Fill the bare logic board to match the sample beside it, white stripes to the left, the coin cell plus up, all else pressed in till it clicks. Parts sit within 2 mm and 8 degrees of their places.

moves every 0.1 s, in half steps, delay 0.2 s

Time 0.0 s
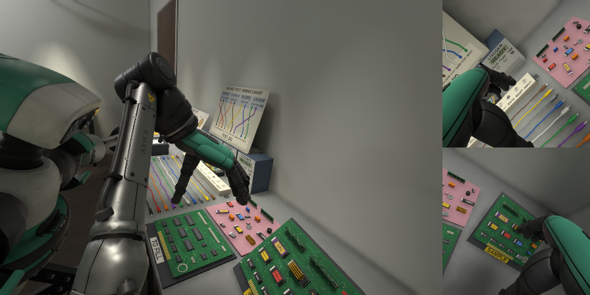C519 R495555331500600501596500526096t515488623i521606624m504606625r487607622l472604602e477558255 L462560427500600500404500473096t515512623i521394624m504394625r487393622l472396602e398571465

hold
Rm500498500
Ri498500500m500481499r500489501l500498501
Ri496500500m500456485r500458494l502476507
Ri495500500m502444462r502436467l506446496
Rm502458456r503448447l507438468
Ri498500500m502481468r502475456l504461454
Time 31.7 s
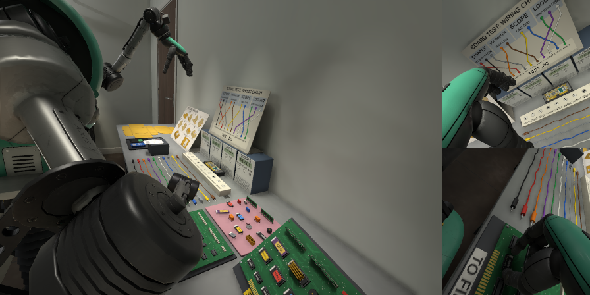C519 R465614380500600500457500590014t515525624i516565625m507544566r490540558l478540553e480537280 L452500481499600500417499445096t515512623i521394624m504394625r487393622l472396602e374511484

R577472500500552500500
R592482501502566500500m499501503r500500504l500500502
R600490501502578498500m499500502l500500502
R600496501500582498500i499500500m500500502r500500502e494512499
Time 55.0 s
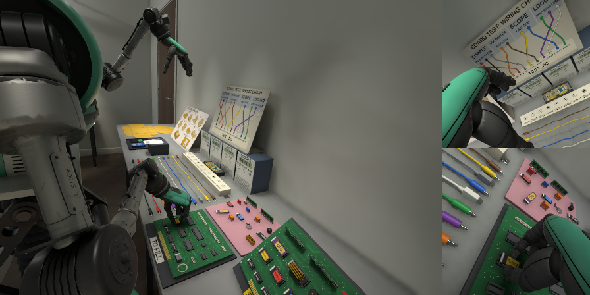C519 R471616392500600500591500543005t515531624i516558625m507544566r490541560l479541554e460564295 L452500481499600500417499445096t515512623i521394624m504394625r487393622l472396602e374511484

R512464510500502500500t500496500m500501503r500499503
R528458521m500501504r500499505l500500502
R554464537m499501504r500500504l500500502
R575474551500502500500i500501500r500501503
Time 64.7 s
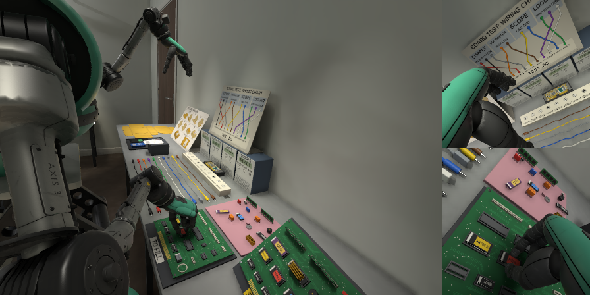C519 R477617380500600500590500543002t515535624i516560626m506544567r490541560l478540554e462557283 L452500480499600500417499445096t515512623i521394624m504394625r487393622l472396602e374511484

R502490500t500497500i500502500
R502480502500498500500t500494500i499506500m500500501r500500501l500500501
R505466507500488500500i499506500m500499503r500499503l500500503
R513458516500476500500m500499505r500498503
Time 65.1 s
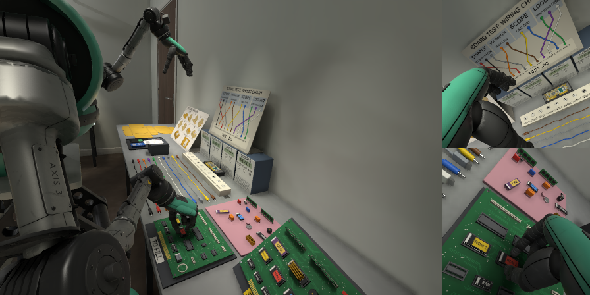C519 R477615380500600500590500543006t515532624i516562626m506544567r490541560l478540553e463556283 L452500481499600500417499445096t515512623i521394624m504394625r487393622l472396602e374511484

R533462532500460500500m500500505r500499503l500500503
R552472547500448500500t500499500r500500502
R562482557500434502500m500500502r500500502l500500502
R565490561500422502500m500500502r500500502
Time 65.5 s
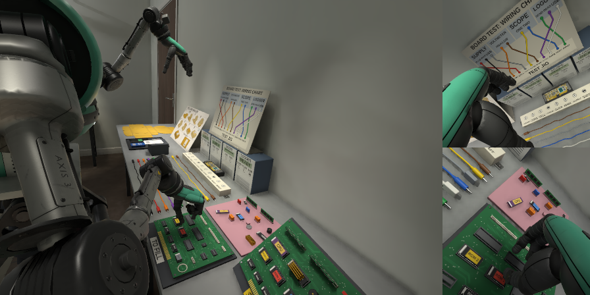C519 R483607386500600499575500566013t515527624i515568626m507543572r490540563l478540557e470552284 L452500480500600500417499445096t515512623i521394624m504394625r487393622l472396602e374511484

R567494563502418502500r500500502l501499502
R569496562502420502500
R569498564504428501500
R567502563504440501500
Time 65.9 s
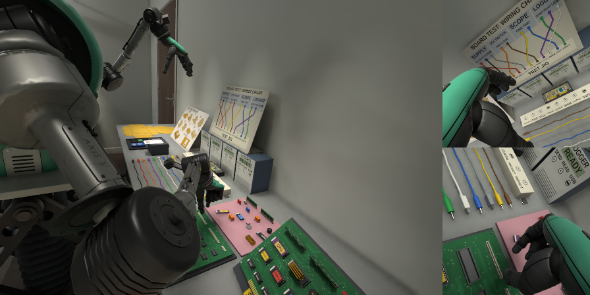C519 R496606399500600498527502596013t514527624i515568626m507543574r490540566l479539559e483545292 L452500480499600500417499445096t515512623i521394624m504394625r487393622l472396602e374511484

R557508554504454501500
R545514544502466500500
R525522526502482500500
R510524510
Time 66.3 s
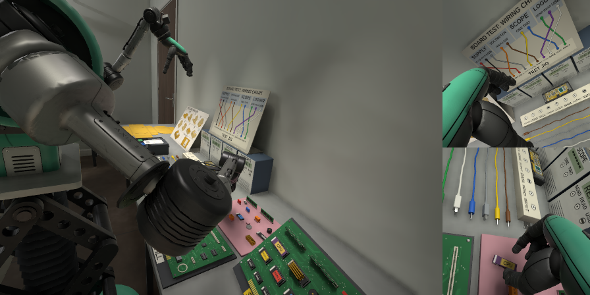C519 R508608411500600500492500600013t514527624i515568626m507543574r490540566l479539559e489544308 L452500481499600500417499445096t515512623i521394624m504394625r487393622l472396602e374511484

R502518502500500500500
hold
hold
hold
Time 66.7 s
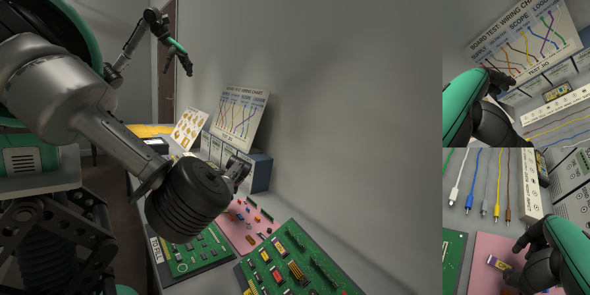C519 R509611413500600500489500599013t514527624i515568626m507543574r490540566l479539559e489545311 L452500480499600500417499445096t515512623i521394624m504394625r487393622l472396602e374511484

R500512498
R499524496
R499530496500502498500
R500530498e499504504
R498524500
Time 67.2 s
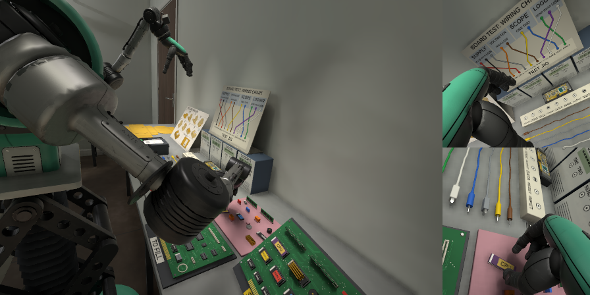C519 R509614412500600500489500599013t514527624i515568626m507543574r490540566l479539559e488546311 L452500481499600500417499445096t515512623i521394624m504394625r487393622l472396602e374511484

R500516500
R500508500
R500504500
hold
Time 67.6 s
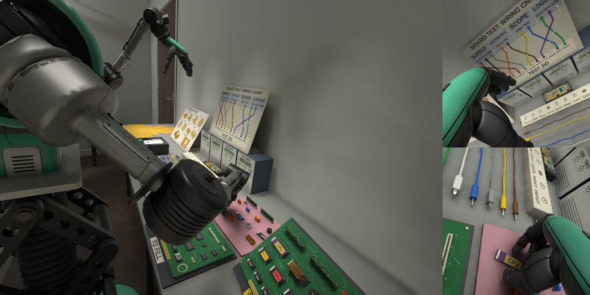C519 R509619412501600500490500599013t514527624i515567626m507543574r490540566l479539559e488547312 L452500481499600500417499445096t515512623i521394624m504394625r487393622l472396602e374511484

hold
Rt500502500i500497500
Rt500504500i500495500
Ri500495500
Rt501504500i501494500
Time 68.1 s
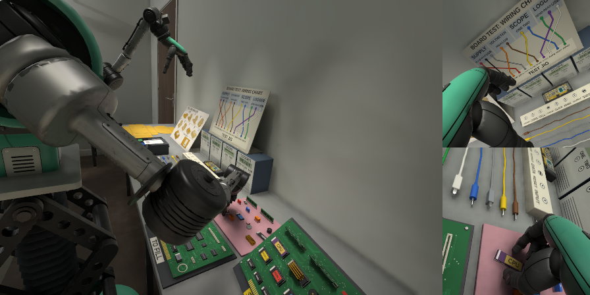C519 R509619413501600500490500599012t515528624i515566626m507543574r490540566l479539559e488547312 L452500480499600500417499445096t515512623i521394624m504394625r487393622l472396602e374511484

Rt501504500i501493500
Rt500504500
Rt500504500i501493499
Rt500500499i501496499
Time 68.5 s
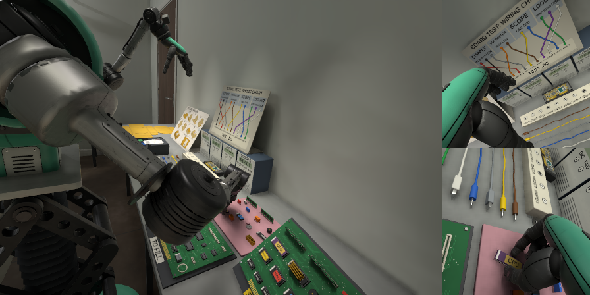C519 R509619413501600501490499599004t515533624i515561626m507543574r490540566l479539559e488547312 L452500481499600500417499445096t515512623i521394624m504394625r487393622l472396602e374511484

Rm500500499r500501499l500500499
hold
R499502496t500501500m500500498
hold
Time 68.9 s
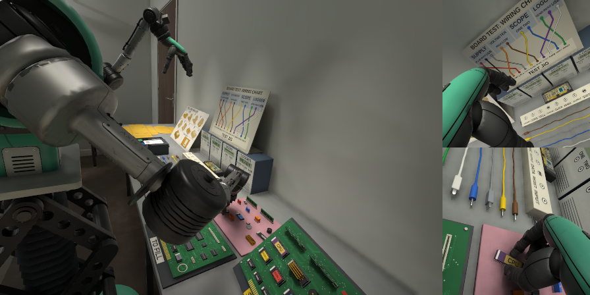C519 R509619413501600501490500599004t515532624i516559626m507543574r490540566l479539559e488547312 L452500481499600500417499445096t515512623i521394624m504394625r487393622l472396602e374511484

Ri500498499
Rr500500499
R500500500
R500494500
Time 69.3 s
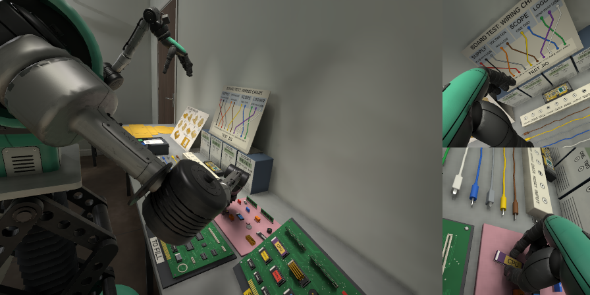C519 R509619412501600500490500599004t515532624i516559626m507543572r491541565l479539559e488547312 L452500480499600500417499445096t515512623i521394624m504394625r487393622l472396602e374511484

R500484500t501502500
R500470500502510500500
R495458497500524500500
R479454488500540500500
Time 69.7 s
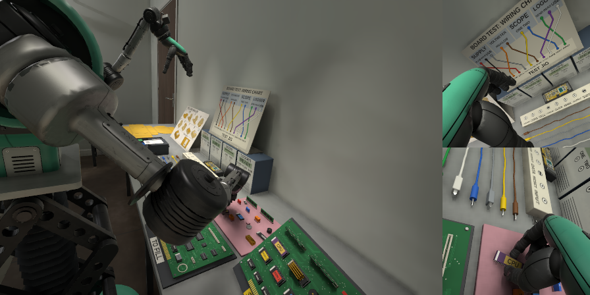C519 R509617412501600500491500600004t515532624i516559625m507543572r491541564l479539558e488546310 L452500481499600500417499445096t515512623i521394624m504394625r487393622l472396602e374511484

R459454479500552500500
R441466470500566500500
R432480464500576500500
R427492461500582500500
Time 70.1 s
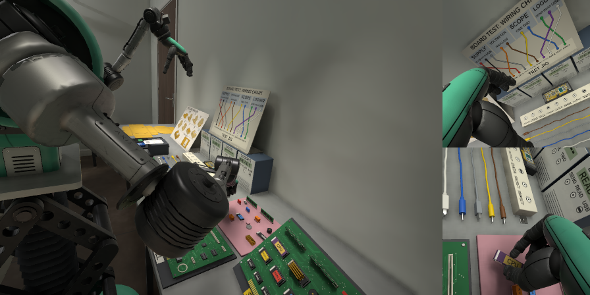C519 R504608409501600500522500598004t516532625i516559625m507543572r491541564l479539558e485546301 L452500481499600499417499445096t515512623i521394624m504394625r487393622l472396602e374511484

R428500463500582500500
R430508464500574500500
R436516465498564500500
R452528472498548500500
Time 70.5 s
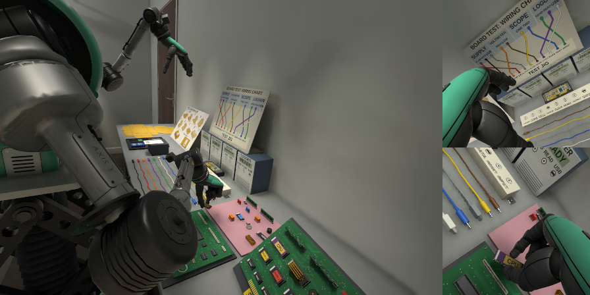C519 R491606402500600501567499574004t516532625i516559625m507543572r491541564l479539558e477553297 L452500480499600500417499445096t515512623i521394624m504394625r487393622l472396602e374511484

R468538484498534500500
R486536492498518500500
R494526499
R500514500
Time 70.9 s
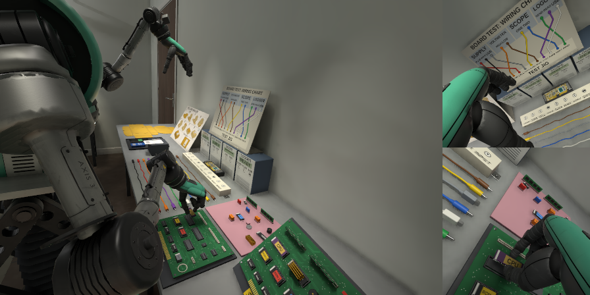C519 R481611396500600501589499545004t516532625i516559625m507543572r491541564l479539558e467561298 L452500480499600500417499445096t515512623i521394624m504394625r487393622l472396602e374511484

Re505496503
Rt499502500
hold
hold
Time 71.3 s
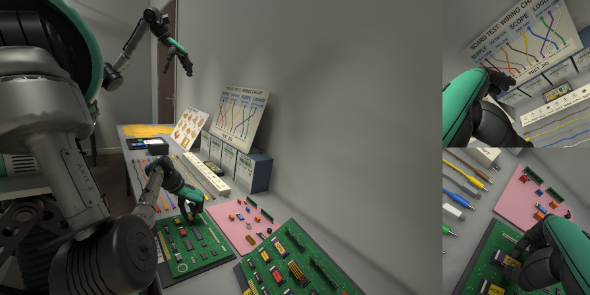C519 R481614396500600501591500543004t516532625i516559625m507543572r491541564l479539558e466562298 L452500480499600500417499445096t515512623i521394624m504394625r487393622l472396602e374511484

R496500499t500502499
R493500497500498500500
R497504496
R504506497
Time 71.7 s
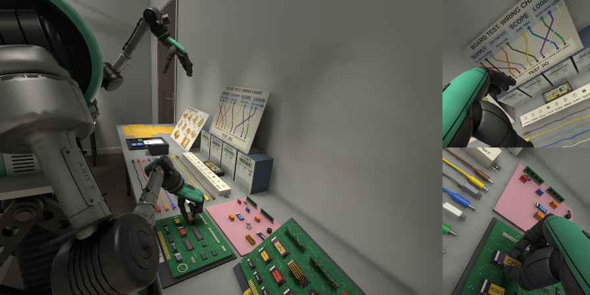C519 R480615396500600500590500543004t515532625i516559625m507543572r491541564l479539558e466562298 L452500481499600500417499445096t515512623i521394624m504394625r487393622l472396602e374511484

R504506497
hold
hold
hold
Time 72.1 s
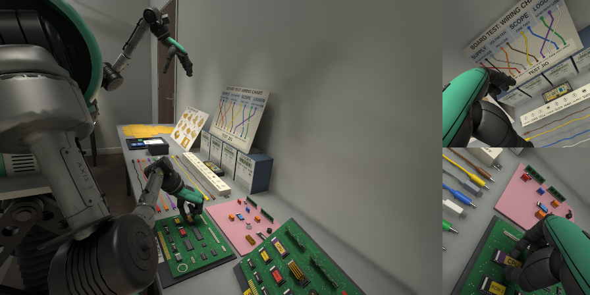C519 R480616395500600500590500543004t515532624i516559625m507543572r491541564l479539558e466562298 L452500480499600500417499445096t515512623i521394624m504394625r487393622l472396602e374511484

R500500500t501507498i500495499l500500499
R500502500t502512496i502489497m500500498r499500498l500501498
R500504500t503518494i503484494m500500497r499500497l501500497
R500506500t502516495i503483494m500500497l501501498
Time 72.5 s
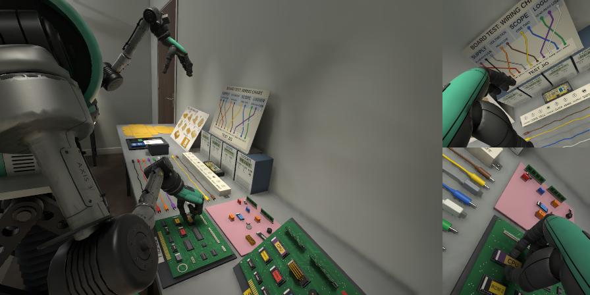C519 R480616395500600500590500543003t515533624i516559626m507543572r491541564l479539558e466562298 L452500480499600500417499445096t515512623i521394624m504394625r487393622l472396602e374511484

R498508500t501510497i502487496m500500497r500500497l501501498
R498510498t500503499i501492497m500500497l500500498
Rt500504499i501491497m500500497r500501497l500500498
R498512498t500505498i501490496l500501498
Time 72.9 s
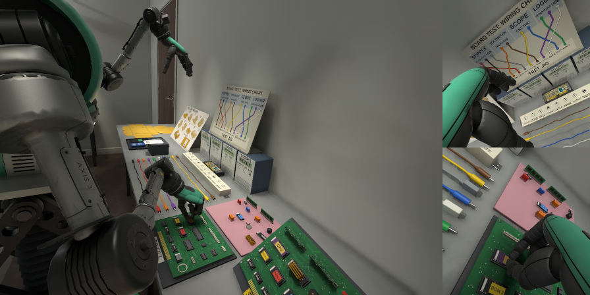C519 R481616395501600501590499543000t516539622i517555625m507544569r490541561l479540555e466562298 L452500480499600500417499445096t515512623i521394624m504394625r487393622l472396602e374511484

Rt501507498i502489496m500501498
Rt501508497i502488495r500501499
Rl500500499
R497508496t500503499i501493497m500500501r500500501l501499501
R497506496t500494501i499505500m500500502r500500502l500500503
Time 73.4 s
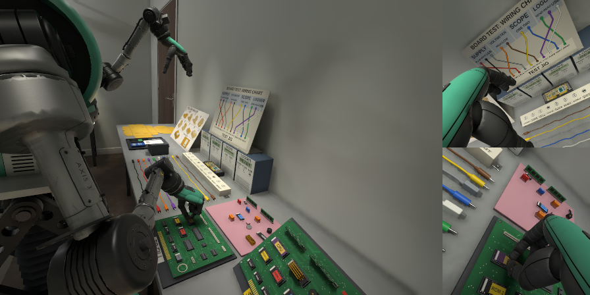C519 R481616395501600501590499543000t515539622i517553624m507545565r490542558l478541553e466562298 L452500480500600500417499445096t515512623i521394624m504394625r487393622l472396602e374511484

R495504497t500488502i499514501m500499504r500499507l500499504
R495498497t499487503i498516502r500499506
R495490497t499485503i498515502m499500503
R502478498t500494501i499505501r500500502l500500502
R514468497t500499500i500499500m500500502
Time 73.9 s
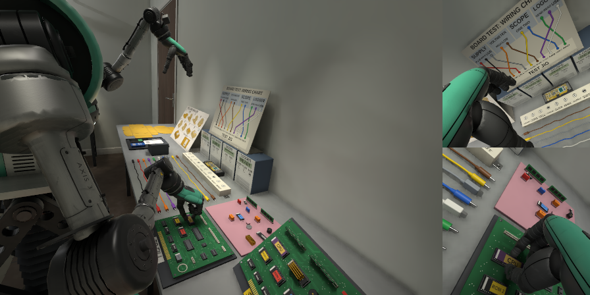C519 R480616395500600500590500543011t515528624i515566625m507544569r490541564l478540556e466562297 L452500481499600500417499445096t515512623i521394624m504394625r487393622l472396602e374511484

R531460494500498500500m500500502r500500501
R556464485500496500500m500500502l501500501
R579474479t500501500i500499500m500500502
R591484475500496500500m500500502e536462477
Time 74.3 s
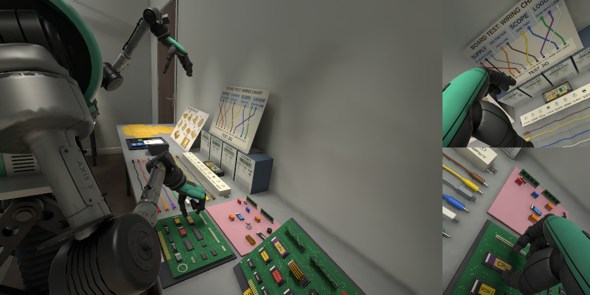C519 R484609394500600500590500544015t515525625i515568626m506544571r490541566l478540558e469559295 L452500481500600500417499445096t515512623i521394624m504394625r487393622l472396602e374511484

R597488473500496500500m500500502l500499501
R597492473
R597496473500498500500
R597498473500496500500
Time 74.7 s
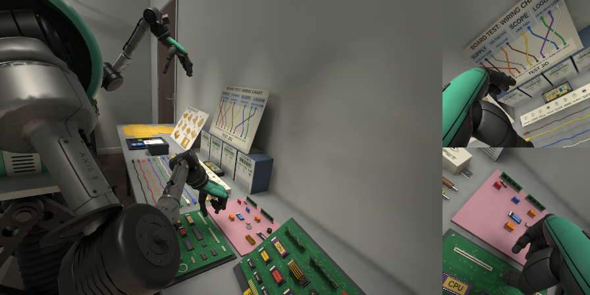C519 R504606389500600500588500547014t515526625i515567626m506544574r490541566l479539559e476551291 L452500480499600500417499445096t515512623i521394624m504394625r487393622l472396602e374511484

R597500473500496500500
R599502473
R595504474500498500500
R581508476500496498500
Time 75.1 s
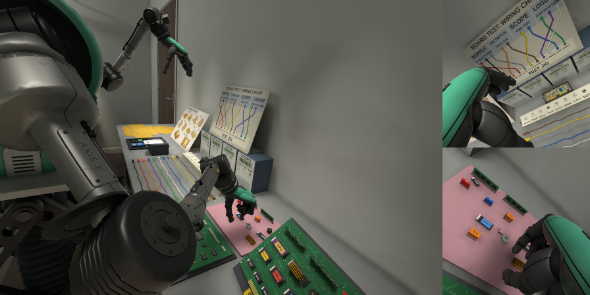C519 R522606385500600499587500549014t515526625i515567626m506544574r490541566l478539559e479547289 L452500480500600500417499445096t515512623i521394624m504394625r487393622l472396602e374511484

R566514481
R541522488
R519524494
R506518497
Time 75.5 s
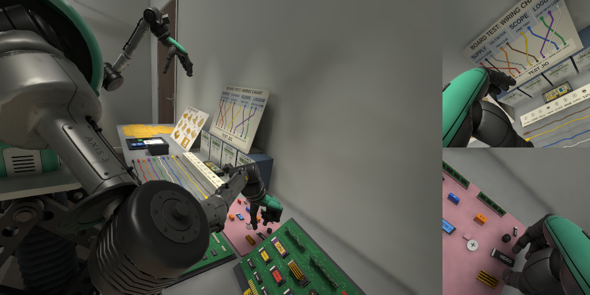C519 R539608380500600499586500551014t515526625i515567626m506544574r490541566l478539559e482545291 L452500480499600500417499445096t515512623i521394624m504394625r487393622l472396602e374511484

hold
hold
hold
R505502505502500502500
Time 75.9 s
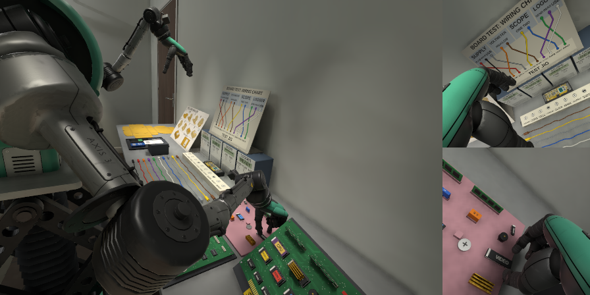C519 R542611379500600499586500550014t515526625i515567626m506544574r490541566l478539559e482546292 L452500481499600500417499445096t515512623i521394624m504394625r487393622l472396602e374511484

R510508508
R507512507
R501518504e501502508
R498524502
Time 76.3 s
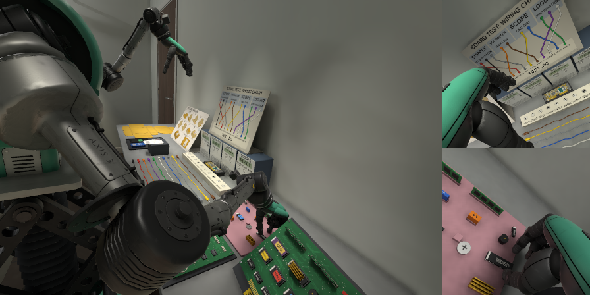C519 R543613381500600500586500550014t515526625i515567626m506544574r490541566l478539559e482547294 L452500481499600500417499445096t515512623i521394624m504394625r487393622l472396602e374511484

R500528500
R500524498
R500516498
R500508500
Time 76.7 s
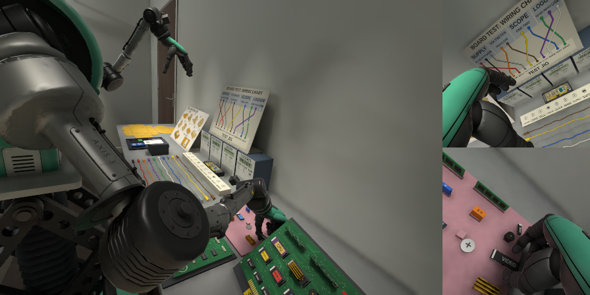C519 R543618381500600500586500550014t515526625i515567626m506544574r490541566l478539559e482547295 L452500480499600500417499445096t515512623i521394624m504394625r487393622l472396602e374511484

hold
hold
Rt500504500i500497500
Rt500506500i500494500
Rt500506500
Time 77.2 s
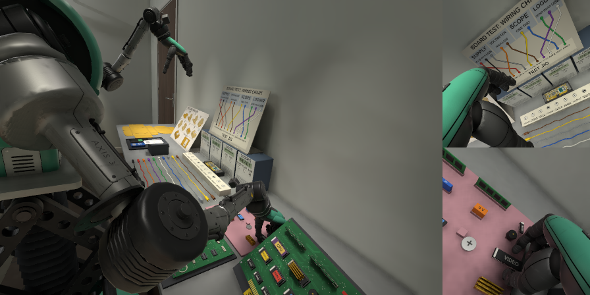C519 R543619381500600500586500550014t515527625i515567626m506544574r490541566l478539559e481548296 L452500480499600500417499445096t515512623i521394624m504394625r487393622l472396602e374511484

Rt500506500i501493500
Rt500506500i501493500
Rt500506500i501493500
Rt500502499i500496499
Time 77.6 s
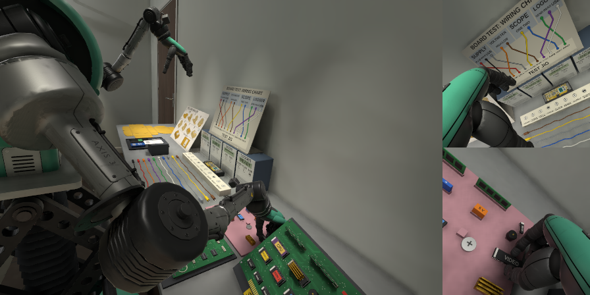C519 R543619381500600501586500551004t515533625i516561626m506544574r490541566l478539559e481548296 L452500481499600500417499445096t515512623i521394624m504394625r487393622l472396602e374511484

Rm500500499r500500499l501500499
hold
Ri500498499
hold
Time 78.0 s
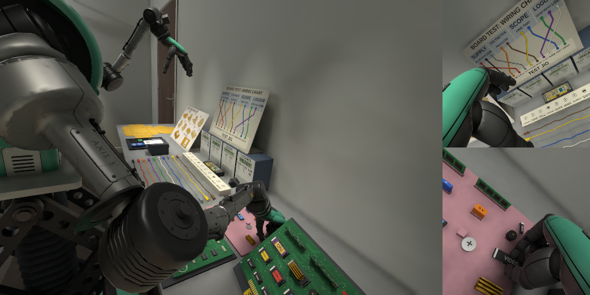C519 R543619381500600500586500551003t515533625i515560626m506544573r490540565l479539559e481548296 L452500481499600500417499445096t515512623i521394624m504394625r487393622l472396602e374511484

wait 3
R500498500
R500492500
R498482500
R496464501
R488452500500502500500
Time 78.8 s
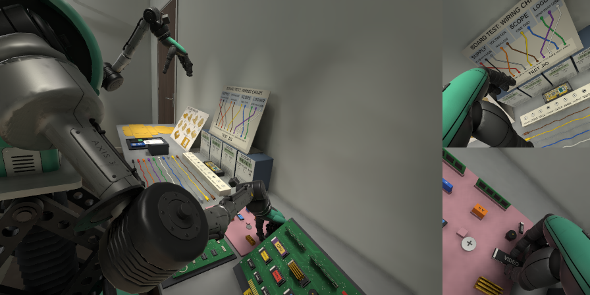C519 R543618381500600500586500550003t515533625i515560626m506544573r490540565l479539559e482548295 L452500480499600500417499445096t515512623i521394624m504394625r487393622l472396602e374511484

R463450499500504500500
R435458498
R416472498500502500500
R406482499500504500500
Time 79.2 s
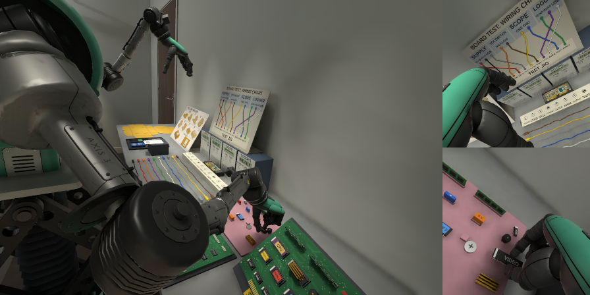C519 R536608380500600500587500549003t515533625i515560626m506544573r490540565l479539559e481545289 L452500481499600500417499445096t515512623i521394624m504394625r487393622l472396602e374511484

R400490499e483498475
R400496499498504502500e484500479
R400502499498504502500
R400504499
